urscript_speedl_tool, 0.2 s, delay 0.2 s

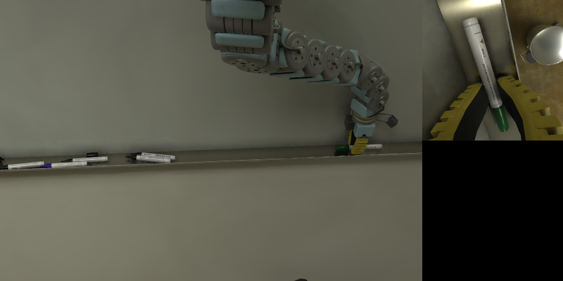R 436 1032 1442, -1 98 21, 7 21 -98, 12. Base. Camera 1041, 0 57 82, 100 0 0

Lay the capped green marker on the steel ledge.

speedl(in_tool([0.000, 0.000, 0.000, 0.00, 0.00, 0.00]), a=5)
rq_move(181)
set_base([0.000, 0.000, 0.00])
